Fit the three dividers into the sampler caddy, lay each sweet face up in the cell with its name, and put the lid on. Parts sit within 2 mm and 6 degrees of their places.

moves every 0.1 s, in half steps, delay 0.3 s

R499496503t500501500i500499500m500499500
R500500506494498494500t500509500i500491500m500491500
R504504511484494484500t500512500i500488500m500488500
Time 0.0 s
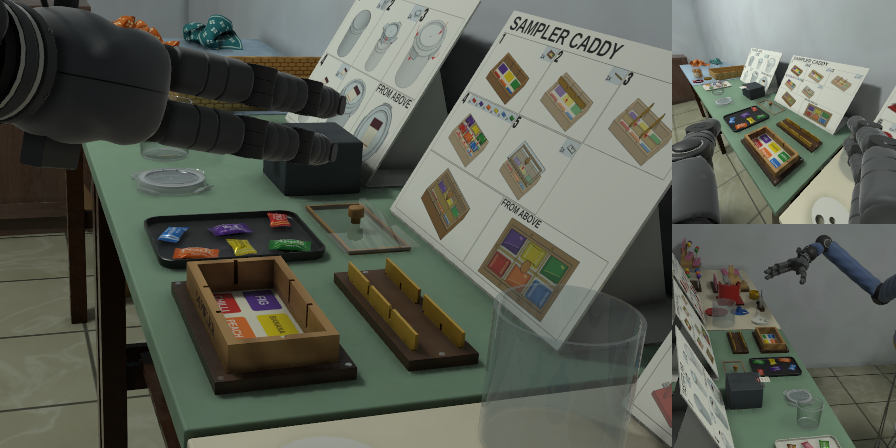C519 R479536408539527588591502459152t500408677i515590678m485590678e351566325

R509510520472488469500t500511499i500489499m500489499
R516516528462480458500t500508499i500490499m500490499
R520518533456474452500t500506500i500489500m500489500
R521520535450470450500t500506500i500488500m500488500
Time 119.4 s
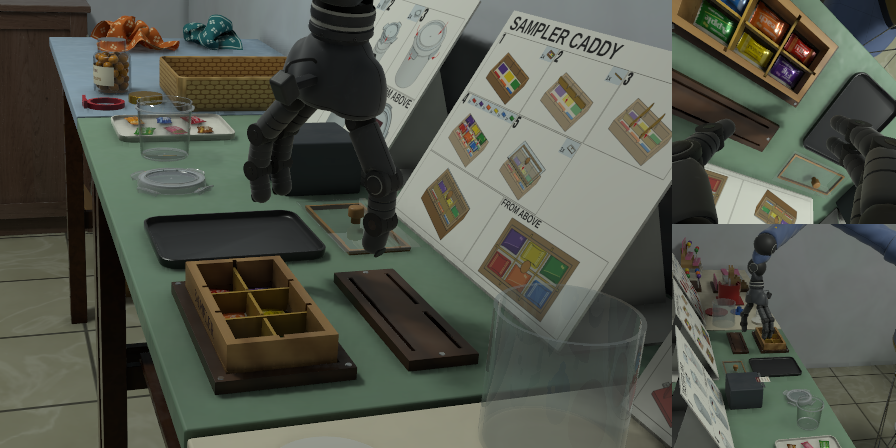C519 R501575480494599515425486564119t500426677i515568678m485568678e450449384

R521508603493438492500t500509500i500489500m500488500e530488627
R520508599493440492500t500509500i500488500m500488500e524490627
R519510595493444492500t500509500i500488500m500488500e517494621
R517510583495452493500t500509500i500488500m500488500e512500606
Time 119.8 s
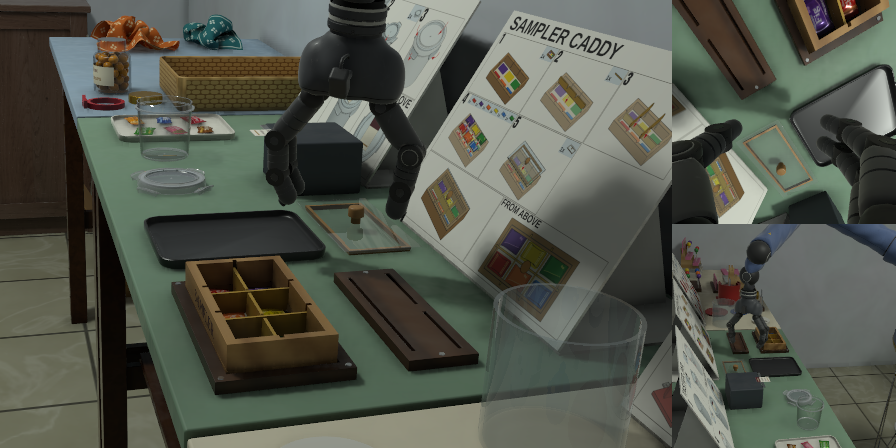C519 R506578502497600508403495523096t500435677i515555678m485554678e459445411

R513512567497464497500t500511500i500488500m500487500
R510514545497480497500t500511500i500487500m500487500
R506514530499490498500t500512500i500494500m500494500
R502508516t500512500i500495500m500496500
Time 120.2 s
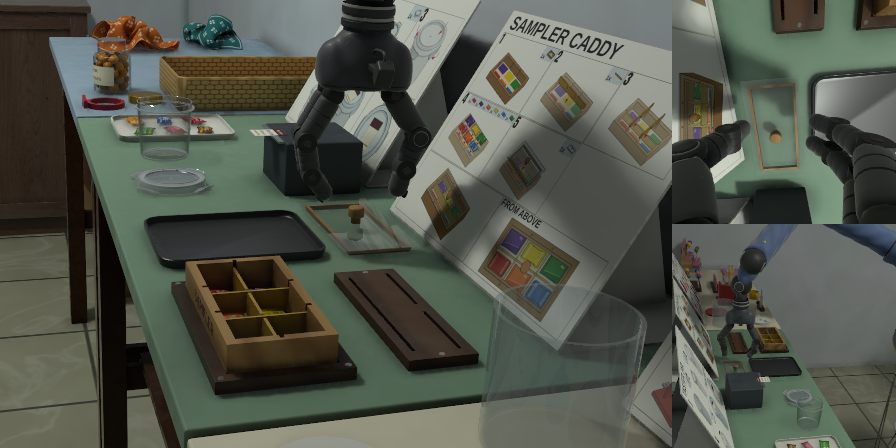C519 R511581524499600501403500476068t500448677i515539678m485538679e462442437

Rt500513500
Rt500502499i500497499m500497499
Rt500504499i500495499m500495499
R499500503i500499500m500499500
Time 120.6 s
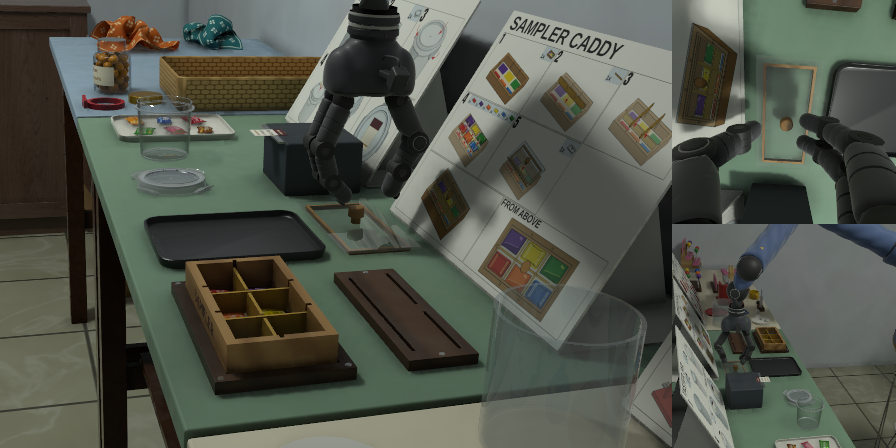C519 R513584531500600500406500466043t500462677i515528678m485527679e464444446

R500512500t500506499i500498499m500498499
R500524500t500507499i500497499m500497499
R498528501t500499500i500501500m500501500
R498524501t500500501m500503501
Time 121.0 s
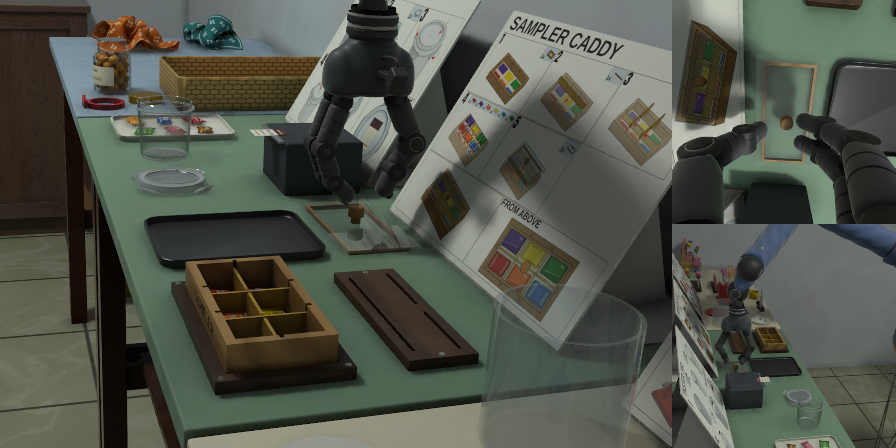C519 R513584532500600500406500466032t500469676i515524678m485524678e464445446

R498512501i500503501
hold
hold
hold
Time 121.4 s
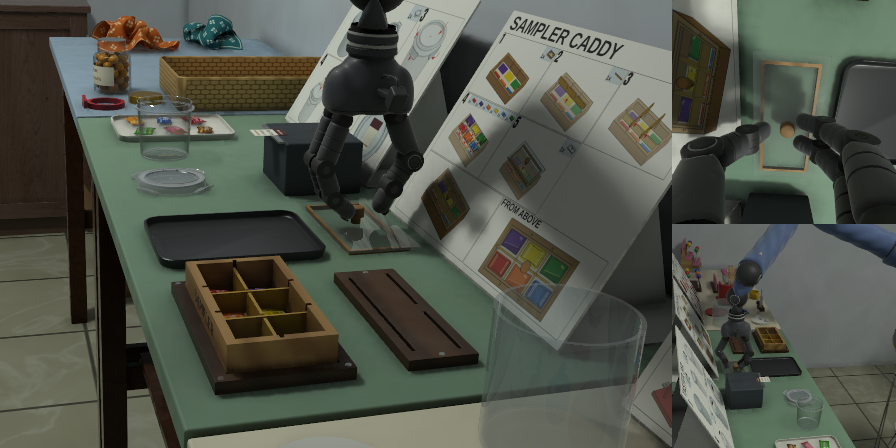C519 R513590531500600500406500466029t500472676i515524677m485524678e465448446

hold
Rt500505500i500496500m500496500
Ri500495500m500495500
Rt500505500i500495500m500495500
Rt500505500i500495500m500495500
Rt500505500i500495500m500495500
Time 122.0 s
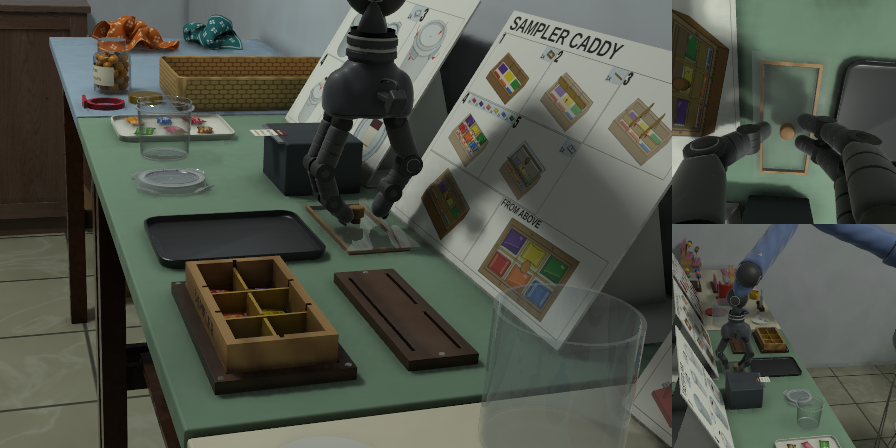C519 R513590531500600500406500466028t500474677i515525678m485525678e465449446

Rt500505500i500495500m500495500
Rt500505500i500495500m500495500
Rt500505500i500495500m500495500
Rt500500499i500495500m500500499
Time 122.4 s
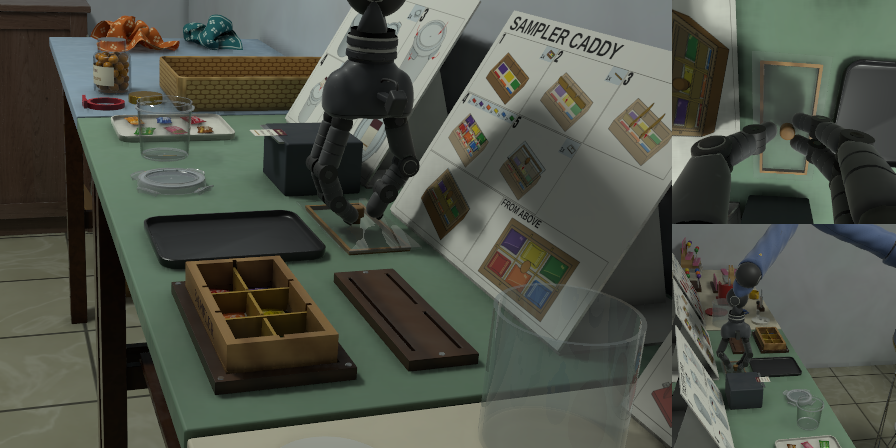C519 R513590531500600500406500466015t500481677i515518678m485518678e465449446

Ri500498500m500500499
Rt500507497i500497498m500494498
Rt500513496i500494497m500490497
Rt500513496
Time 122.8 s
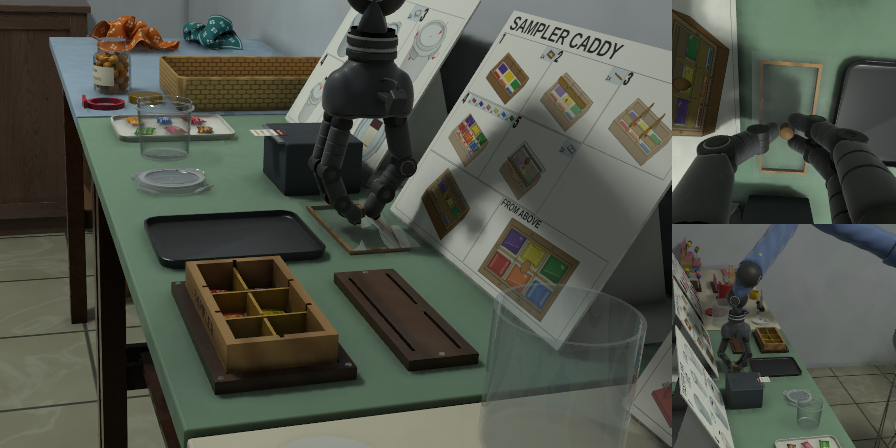C519 R513590531500600500406500466009t500483677i515513678m485516679e465449446

R499494503t500511496i500494498m500490497
R499490503499502498500
R499484503m500489496
R496476501
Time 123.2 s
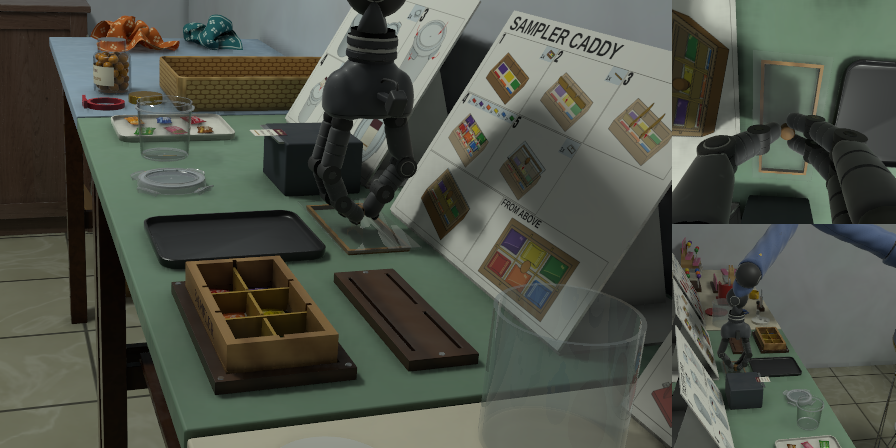C519 R513590531500600500406500466006t500486676i515512678m485516678e465449446

R496468501
R499466503
R499478503t500512495i500492497m500488495
Rt500513494i500491496m500486494
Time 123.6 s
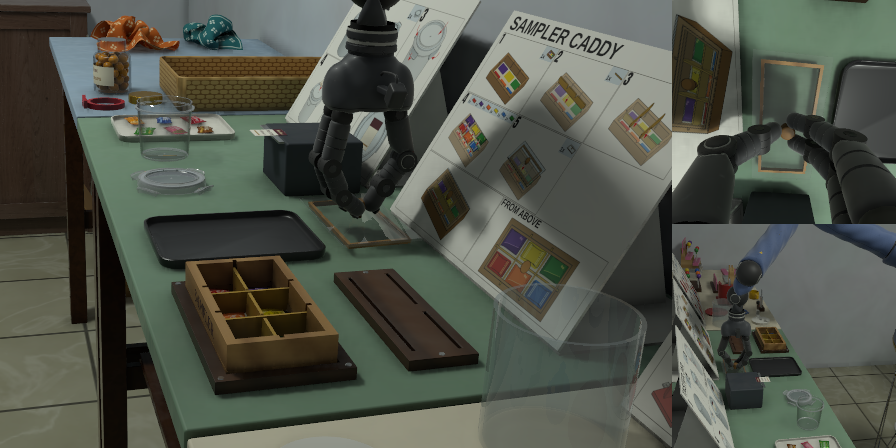C519 R513587531501600500406501467005t500486676i515512678m485516679e465447446

Rt500514494
hold
R496494499
R492488488
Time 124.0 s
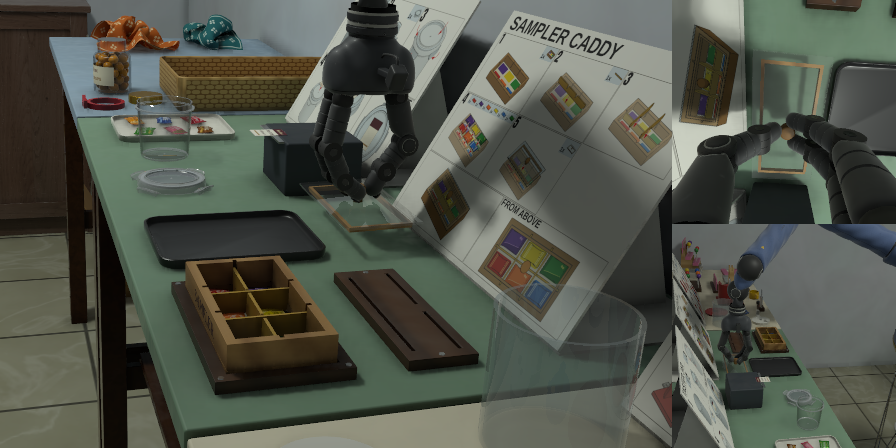C519 R513583531501600500406501467005t500486676i515511677m485515678e464445445

R488480472e493484479
R482478449501500502500
R475482428
R471488411499498503500
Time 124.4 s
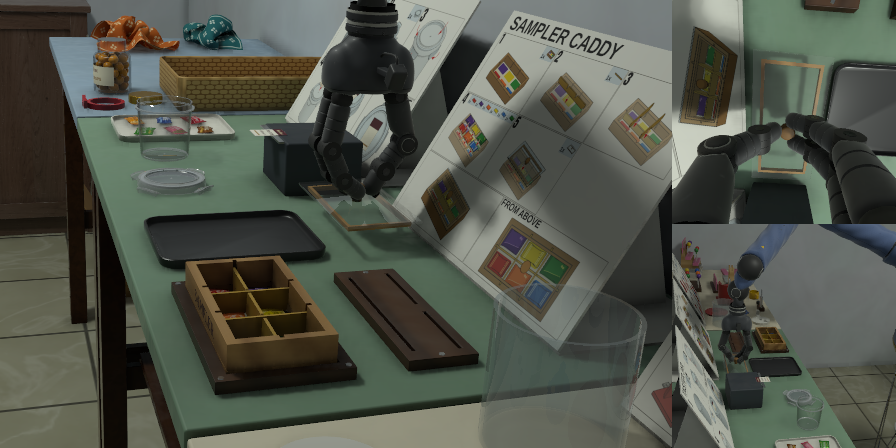C519 R512582530501600500406501467005t500486676i515511677m485515678e463444444

R468488403
R465490400e477482411
R464492398e474488407
R464490398499500503500e479516391
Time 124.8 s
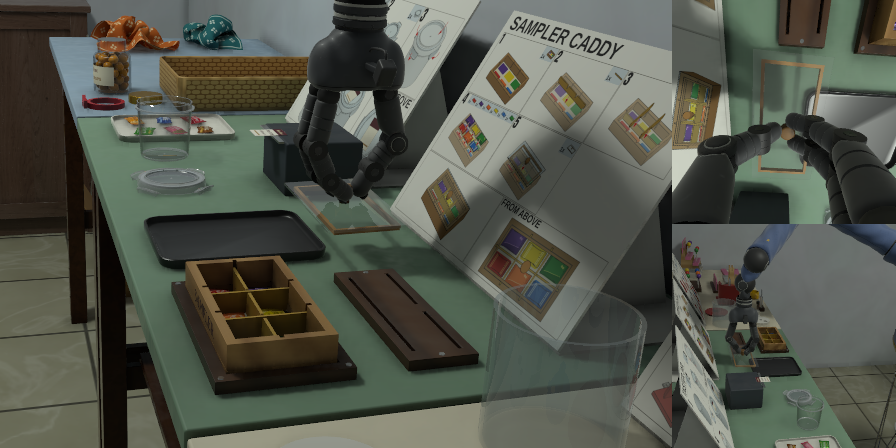C519 R508579515500600500406500466005t500486676i515511677m485515678e460439430

R464490398e475522388
R466490397499498503500e467508401
R467490399499498503500e465516400
R464490403e465532394
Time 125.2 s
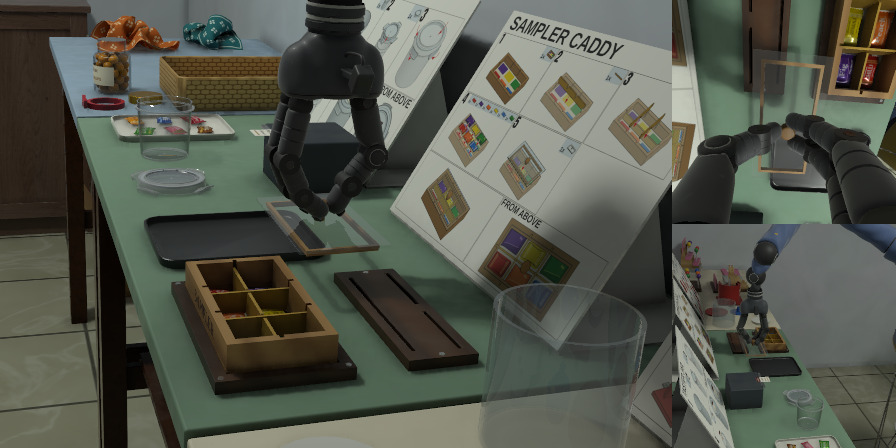C519 R501577493500600500406500466004t500486676i515511677m485515678e455437408

R467492406499500503500
R471496417
R477500434e469522437
R482508453e483542447
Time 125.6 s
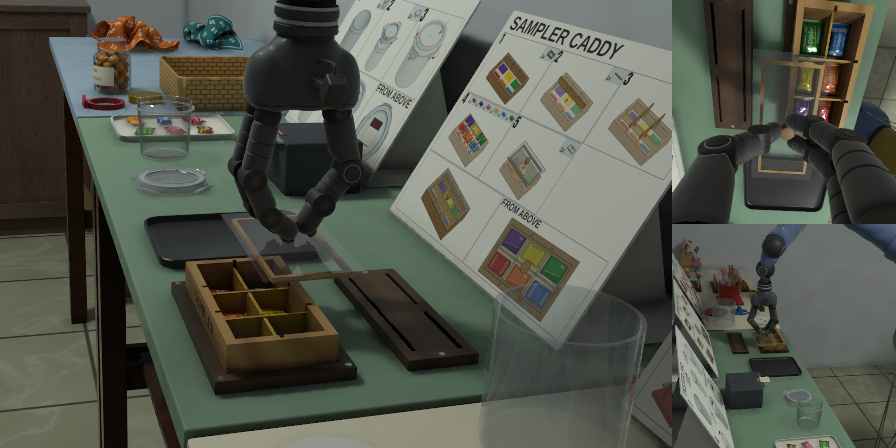C519 R495576474499600500406499465004t500486676i515511677m485515678e447441385

R489512470e493540462
R493508487
R497500497
hold
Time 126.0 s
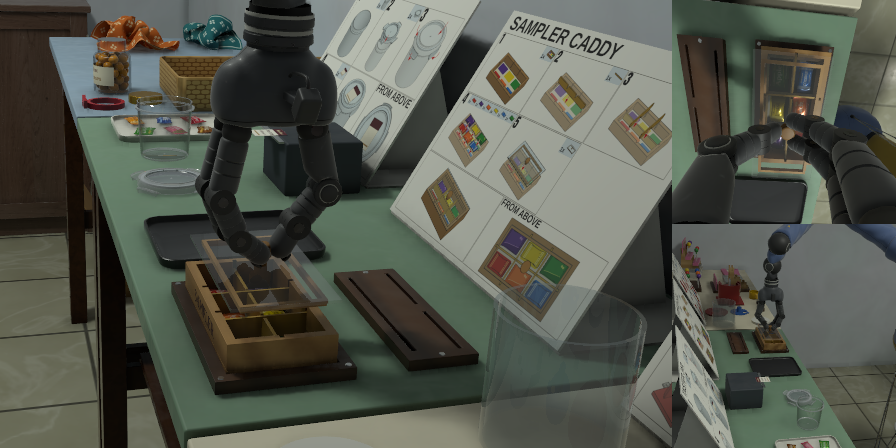C519 R489577456498600500406498465004t500486676i515511677m485515678e440446370

hold
hold
hold
R499498503501500502500
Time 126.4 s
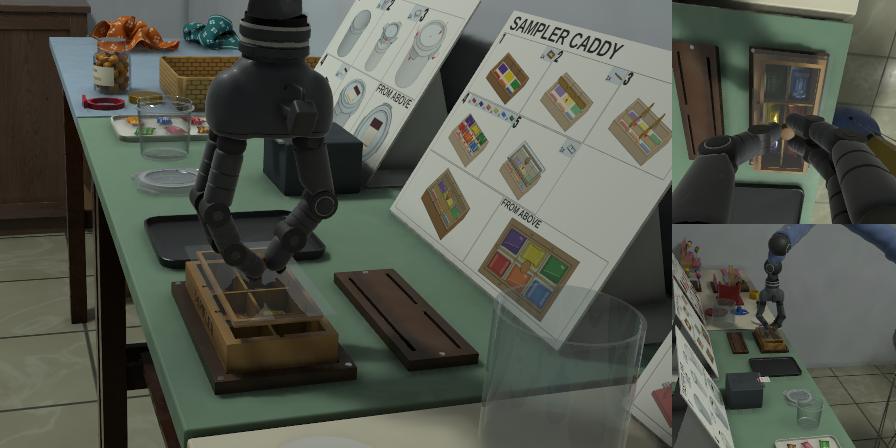C519 R488578453498600500406498465004t500486676i515511677m485515678e439448368

R501502504503498501500
R501504504503498501500
R499506503
R499506503
R499504503
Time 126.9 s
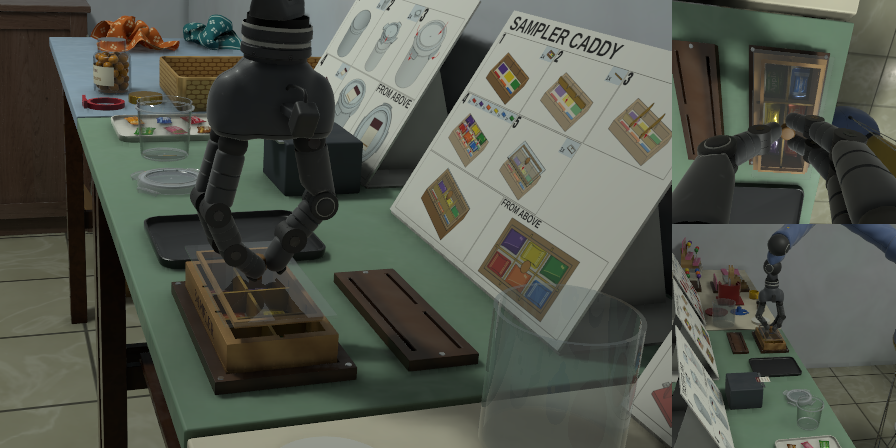C519 R488578454497600500406497465004t500486676i515511677m485515678e439448367

R498502501
R498502501
R498502501
R499502503
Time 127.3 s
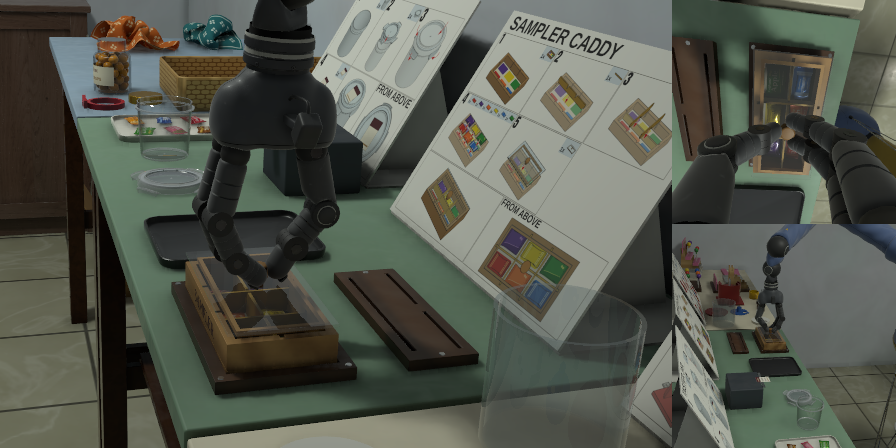C519 R489580454496600501407497464004t500486676i515511677m485515678e440450367

R499504503
hold
R498502501
R498498501
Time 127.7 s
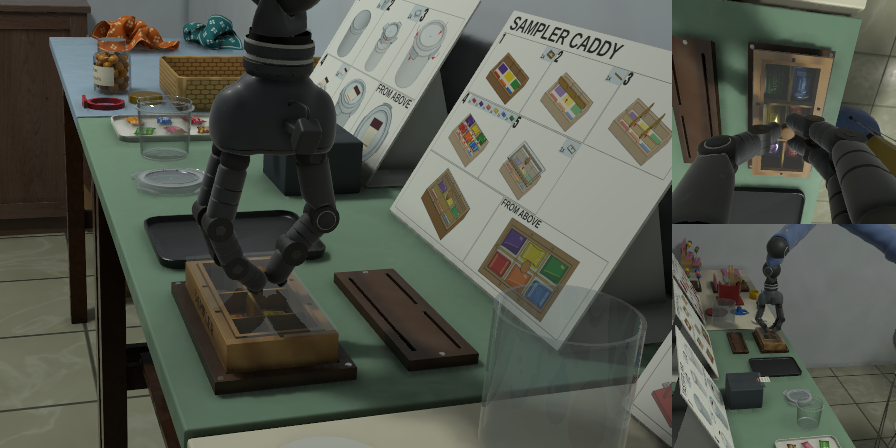C519 R489582454496600501407497464004t500486676i515511677m485515678e440451367

Ri500493497m500485494
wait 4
Rt500508497i500496499m500492497
R497500503t500501500i500499500m500499500
Rt500499500i500501500m500501500
Rt500497500i500503500m500502500
R498498501t500496500i500504500m500504500
R498496501t500493500i500509500m500507500
R498488501t500485500i500518500m500516499
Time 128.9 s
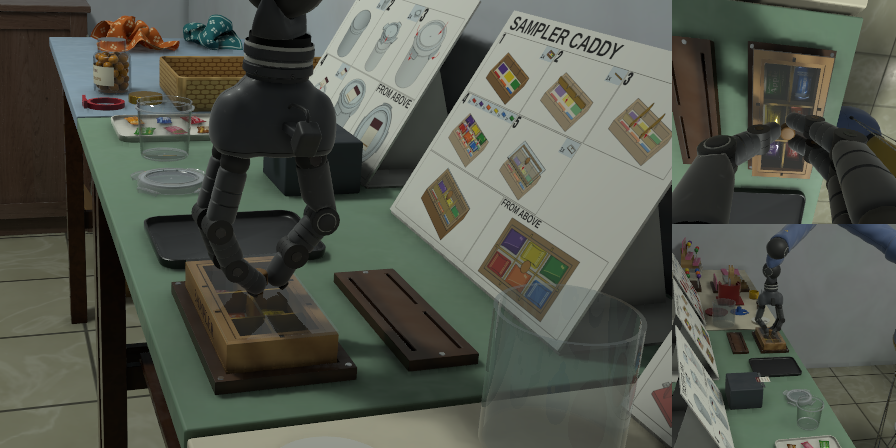C519 R489582454497600501407497464007t500485677i515512677m485516679e440451367

R497480503t500479500i500523501m500521500
R497468503t500477500i500524501m500522500
R499458504m500514500
R503448509501500496500i500509500
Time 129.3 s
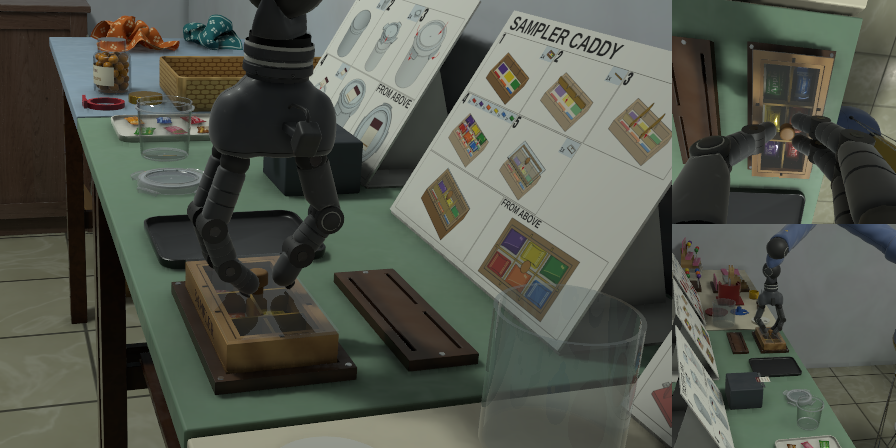C519 R489582454496600501407497464024t500476677i515521677m485524678e440451367

R507444519502500489500
R516444541506500475500e482476491
R527448565509500459500e486480496
R535450581512502449500e494488502
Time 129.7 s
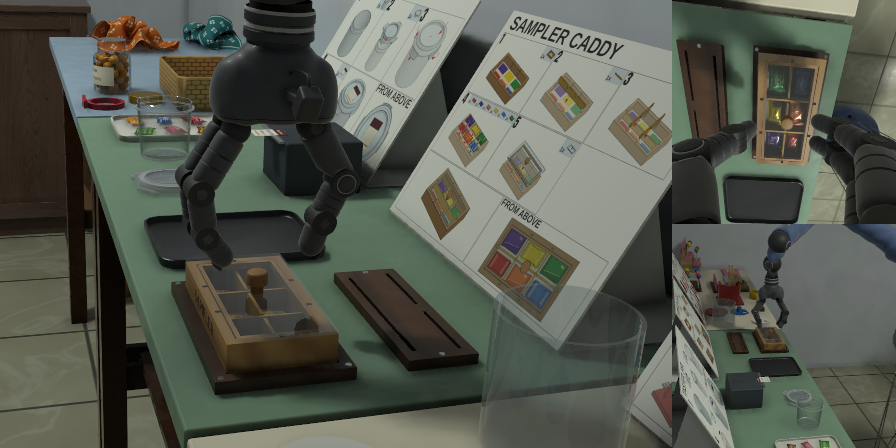C519 R489575454497600501407498464066t500455677i515543678m485544678e438447367

R537454587513502447500e503494508
R538456584513500447500e510498516
R536460578512500449500
R530466568510500456500
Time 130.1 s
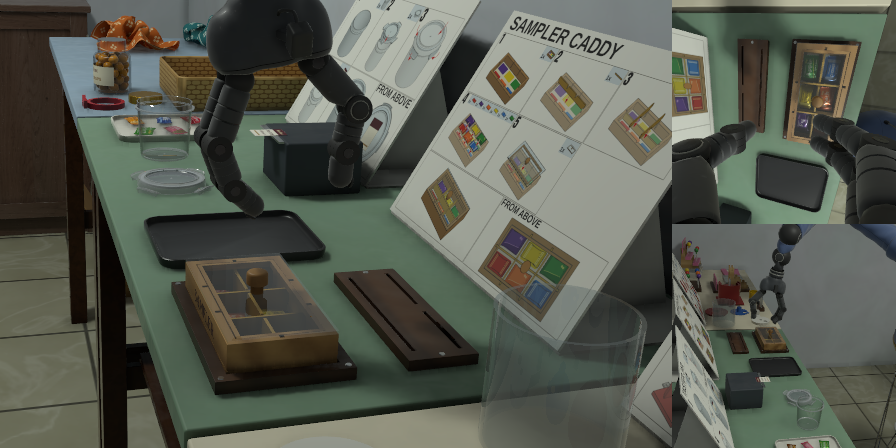C519 R494564464519598506409520465069t500453677i515545678m485546678e435442367

R524472557508500463500
R517480543507500472500
R511486530506500481500
R503492516503500490500
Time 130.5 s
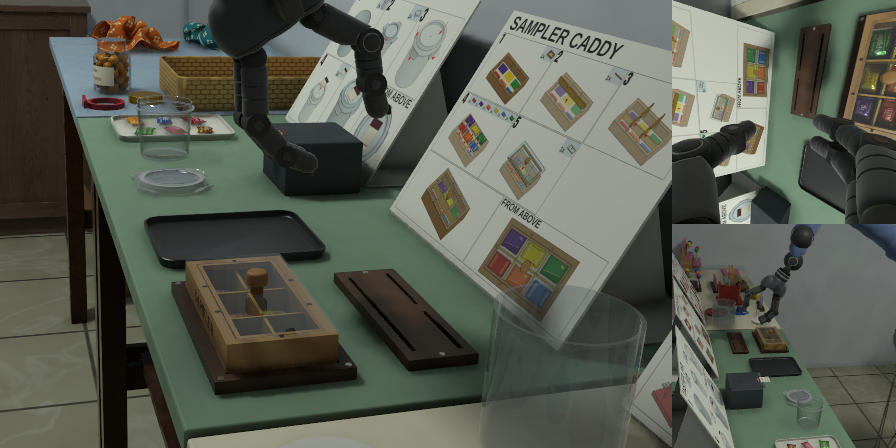C519 R504554483556582514424557469070t500453677i515545678m485546678e439440373

R500496506501500496500
hold
hold
hold
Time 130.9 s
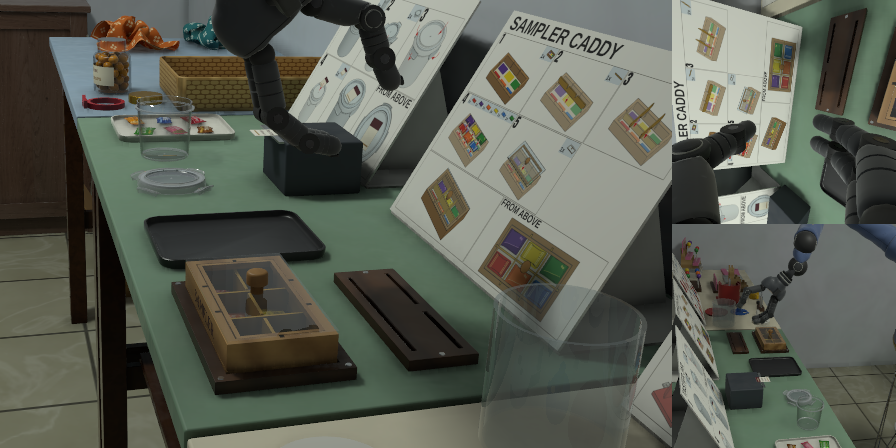C519 R507551489567572517433569471070t500453677i515545678m485546678e442441376

hold
hold
hold
hold
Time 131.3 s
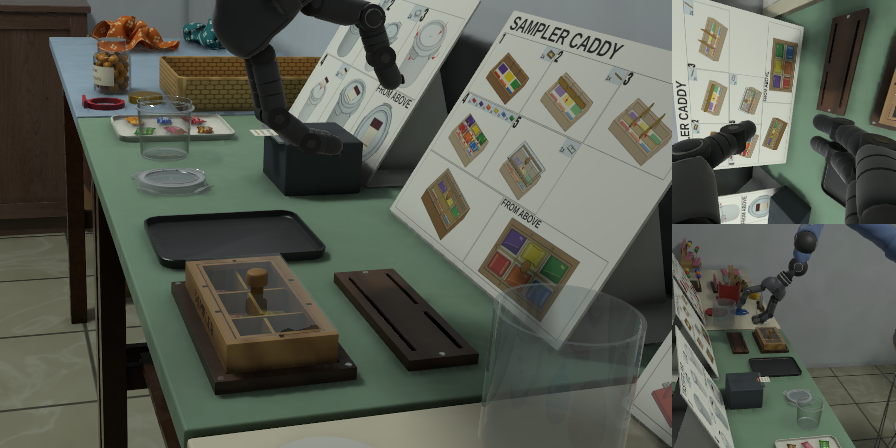C519 R508551489568572517434569471070t500453677i515545678m485546678e442441376

hold
hold
hold
hold
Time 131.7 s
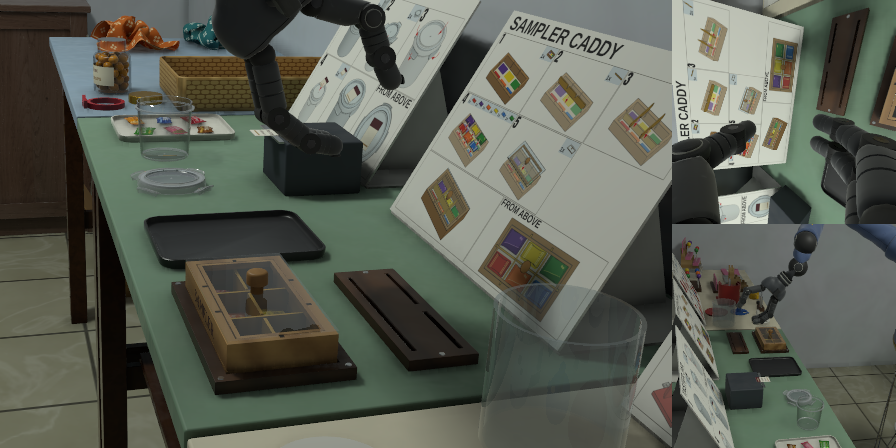C519 R508551489568572517434569471070t500453677i515545678m485546678e442441376

done
